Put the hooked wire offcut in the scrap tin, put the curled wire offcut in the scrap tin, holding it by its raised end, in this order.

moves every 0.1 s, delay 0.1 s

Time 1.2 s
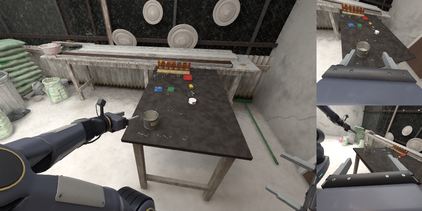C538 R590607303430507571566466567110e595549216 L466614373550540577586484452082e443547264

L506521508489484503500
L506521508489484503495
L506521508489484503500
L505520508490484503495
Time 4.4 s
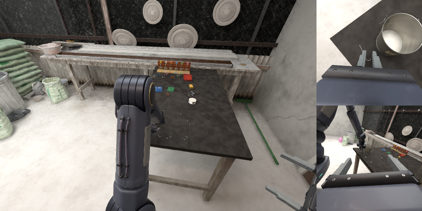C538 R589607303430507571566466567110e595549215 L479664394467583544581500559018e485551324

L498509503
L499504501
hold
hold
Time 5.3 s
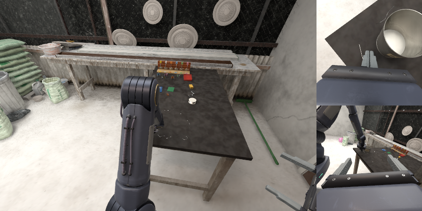C538 R589607303430507571566466567110e595549216 L478668396467583545581500559000e487553328

hold
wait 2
L500493499
L500484499
L501471499498500498500
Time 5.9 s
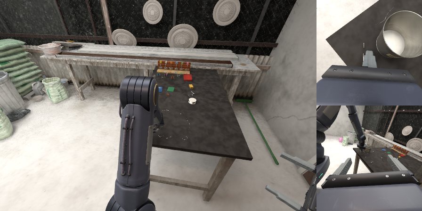C538 R589607303430507571566466567110e595549215 L478665396467583545581500559000e485552326

L501460498496500497500
L500451499494499496500
L502450502494500496500
L507459513
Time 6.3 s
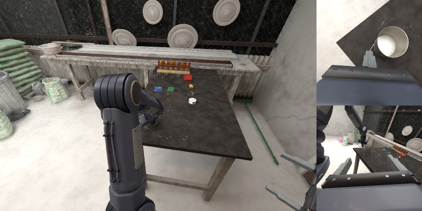C538 R589607303430507571566466567110e595549216 L479646396472588539581500559000e473546316

L511471525499500499500
L515486535496499498500
L516498536493500495500
L512503527493500494500
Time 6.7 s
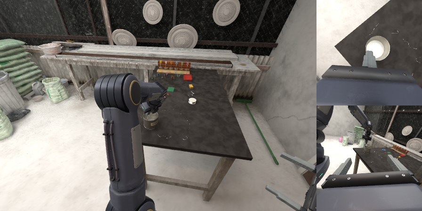C538 R590607303430507571566466567110e595549216 L485639409475591533581500559000e477550323

L507501515495500495500
L503499506
L501499501499500499500
hold
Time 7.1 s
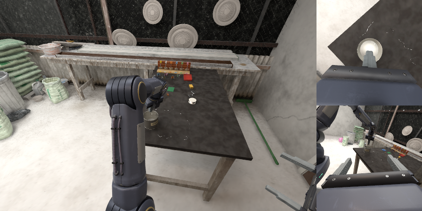C538 R589607303430507571566466567110e595549215 L487640413480594528581500559000e478553328

L500499499
hold
L499500499
L500505499
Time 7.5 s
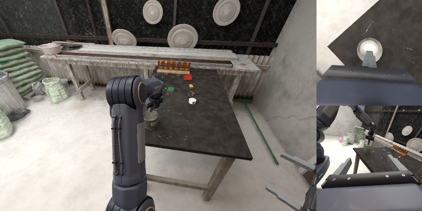C538 R589607303430507571566466567110e595549215 L487640413480594528581500559000e478553328

L500511499
L500522499
L500530500
L500534500e502512514
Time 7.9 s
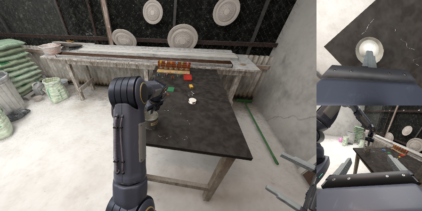C538 R589607303430507571566466567110e595549216 L487647414480594528580500559000e479555330

L500531500500501500500
L500526499
L501519499
L500512499
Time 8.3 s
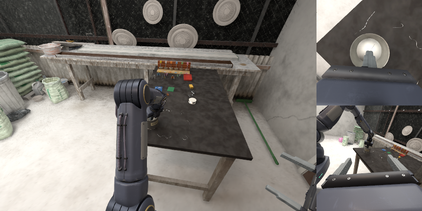C538 R589606303430507571566466567110e595549215 L487659414480594528581500559000e480559335

L500509498501500500515
L499505498
hold
hold
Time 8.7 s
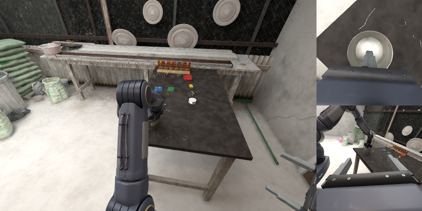C538 R589606303430507571566466567110e594549215 L487663414480594528581500559000e481561337

hold
hold
hold
hold
L500492500
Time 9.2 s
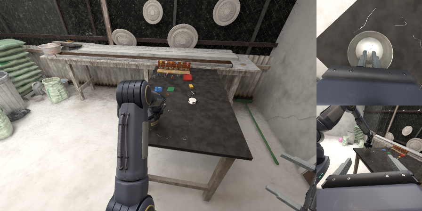C538 R589606303430507571566466567110e595549215 L487663414480594528581500559015e481561337

L500482500
L500467499500500500500
L501457498500501500500
L503455498501506500500
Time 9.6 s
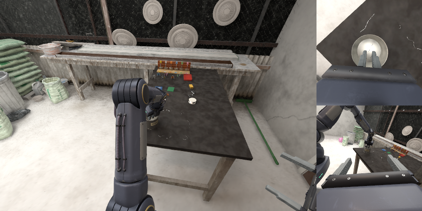C538 R589606303430507571566466567110e595549215 L487653414480594528581500559015e479558334

L505459498503511500503
L508474496506515500500
L511485495508517500504
L514495493509517500500
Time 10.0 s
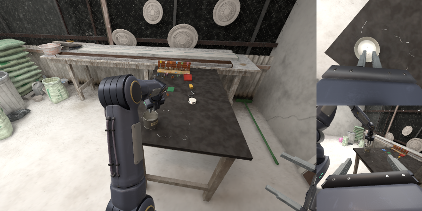C538 R589606303430507571566466567110e595549215 L490639413485592537590497544019e475552326

L516501492510518500500
L517504491510518500500
L517505491509517500505
L518506490509518500500
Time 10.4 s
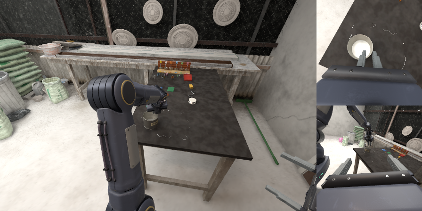C538 R589606303430507571566466567110e595549216 L497640410496585552598493519024e471548319

L518506489508519500500
L519506489506519500500
L519506489506519500505
L519507488505519500500
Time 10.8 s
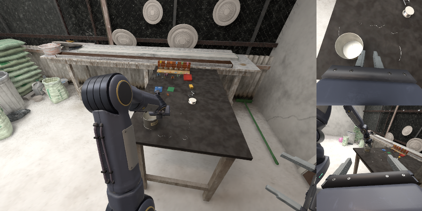C538 R590606303430507571566466567110e595549216 L505643406512579560599493490029e470547317

L518507487504519501500
L519507487503519501500
L520507486502520501504
L519508486501520502500
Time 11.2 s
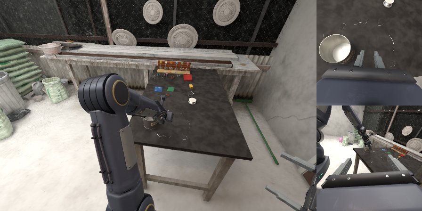C538 R589606303430507571566466567110e595549216 L514646400529576558591496459033e466548318

L518508486501520502503
L518508485500520502500
L519508485500520502500
L519507485499520503500
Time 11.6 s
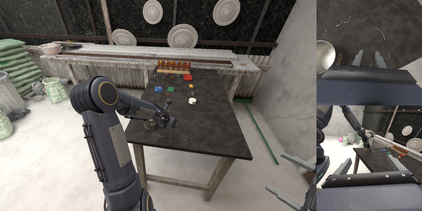C538 R590606303430507571566466567110e595549216 L522650395542577547575499434036e457554323

L518507485498520503505
L518508485498520503500
L517508485498519503500
L514506487498516503500
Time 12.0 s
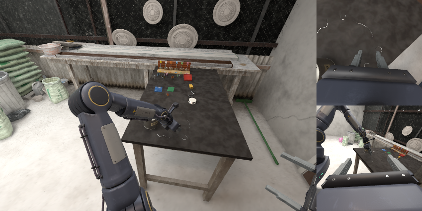C538 R590606303430507571566466567110e595549216 L529653389549580534557500418041e451560328

L510504490498512503500
L506502494
L503500497500502500500
hold
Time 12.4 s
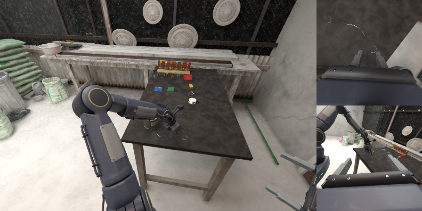C538 R589606303430507571566466567110e595549215 L533655386551583525544500410041e449565333

L499499499
L500500499500500500495
L502504500
L506509502500500500481
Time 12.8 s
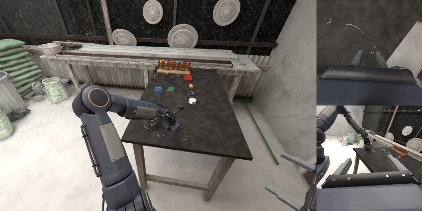C538 R590606303430507571566466567110e595549216 L533656386551582525544500410041e449565333

L511516503
L515521504500499500479
L515520505
L512516504
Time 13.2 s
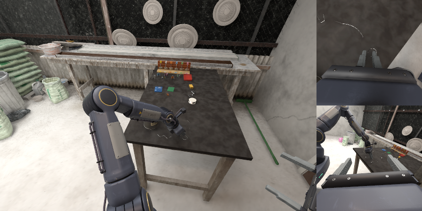C538 R590606303430507571566466567110e595549215 L539664388551583525545500411018e455570340

L507511503
L505508502
hold
hold
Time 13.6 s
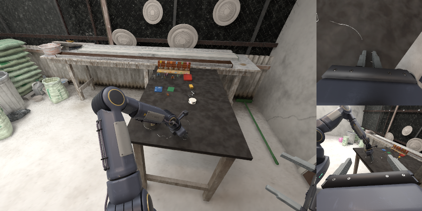C538 R589606303430507571566466567110e595549215 L541668390551583525545500411018e457572342

hold
L500500499500500500482
hold
L500499499
hold
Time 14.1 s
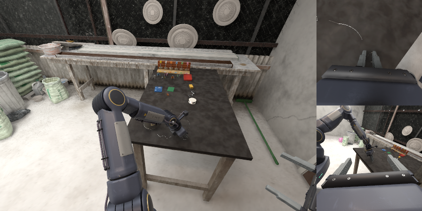C538 R589606303430507571566466567110e595549215 L541668390550583525545500411011e458572343

hold
hold
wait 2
L499493500
L496486501500498500500
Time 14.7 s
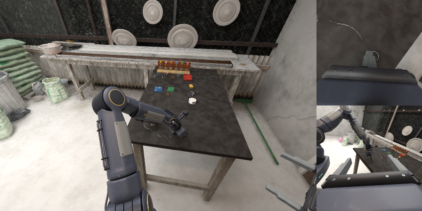C538 R589606303430507571566466567110e595549215 L541667390550583525545500411000e457572342

L488477505499493501500
L481472509497488502500
L475467512496484503500
L473465513496483503500
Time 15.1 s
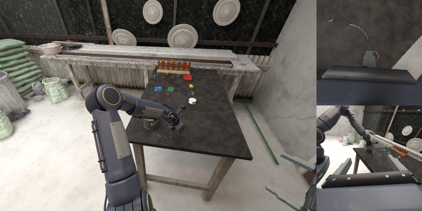C538 R589606303430507571566466567110e595549215 L535658393546584529555498417000e456567338

L472464514496483503500e502478477
L471467514496482502500
L471470514497482502500
L470474514498482502500
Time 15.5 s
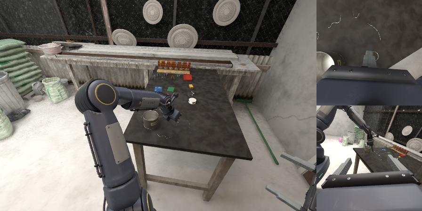C538 R589606303430507571566466567110e595549216 L523644399535588534575496434000e456558328

L468483515499482501500
L466492517500482501500
L465498517499482501500
L467500516498483502500
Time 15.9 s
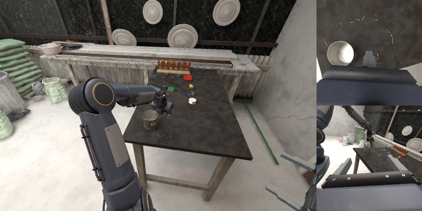C538 R590606303430507571566466567110e595549216 L510638406523589540590496456000e456554323

L467501515496483503500
L467501514494483503500
L468502512492484503500
L470501511492485504500
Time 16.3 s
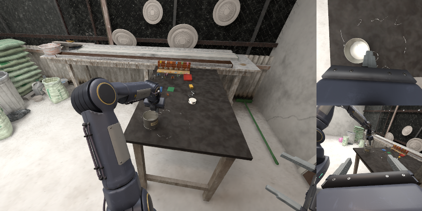C538 R590606303430507571566466567110e595549216 L494639413509593536598497483000e457556326

L478501508493489503500
L485500505495493502500
L493500501498496501500
hold
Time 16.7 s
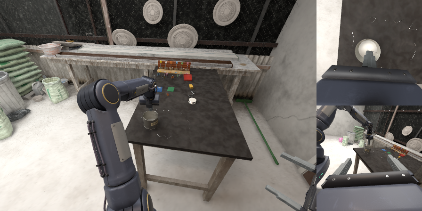C538 R590606303430507571566466567110e595549215 L487640415502596529600499494000e457558329

L500498499
hold
L499500499
L499506499
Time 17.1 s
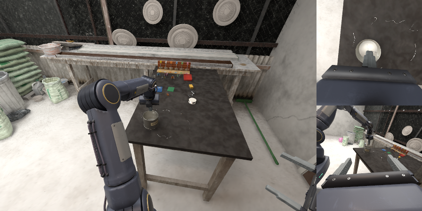C538 R590606303430507571566466567110e595549215 L487640415502595530600500495000e458558329

L499513499
L499524499
L499533499
L499538499499500500500
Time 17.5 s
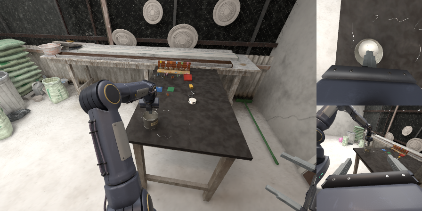C538 R590606303430507571566466567110e595549215 L487650416502595530600500495000e457561332

L499536499
L499528499
L499520499
L499515499
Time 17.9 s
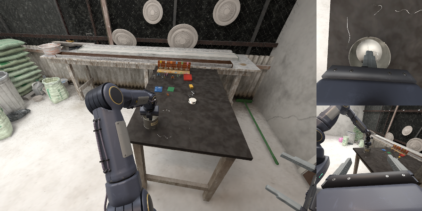C538 R590606303430507571566466567110e595549215 L486662416502596529600500495000e457565337

L500511499500500500515
L501505499
hold
hold
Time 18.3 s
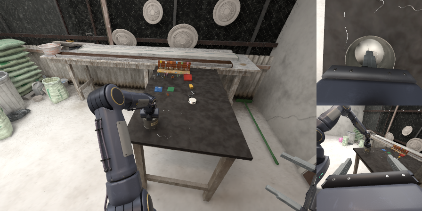C538 R589606303430507571566466567110e595549215 L486666416502596529600500495004e457567339

hold
L499499499
hold
L500499499
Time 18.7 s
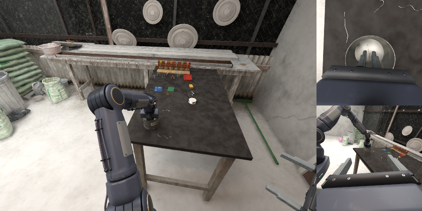C538 R590606303430507571566466567110e595549215 L486666416502596529600500495015e457567339

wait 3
L500492499
L500484499
L500470499
L500460498501500500506
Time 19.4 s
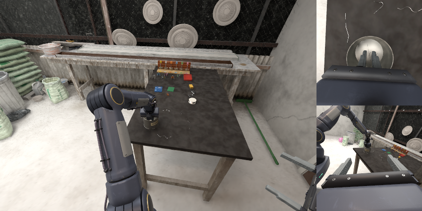C538 R589606303430507571566466567110e595549215 L486662416502596529600500495015e457565336

L500452495503500500500
L499451489506500500527
L499457476509500500500
L499465465513501499540
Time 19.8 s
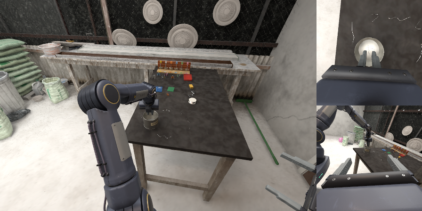C538 R589606303430507571566466567110e595549215 L486642412501594535600500495026e457554323

L498473459514501499530
L498480461512500499522
L498486470509500500500
L499492482506500500500
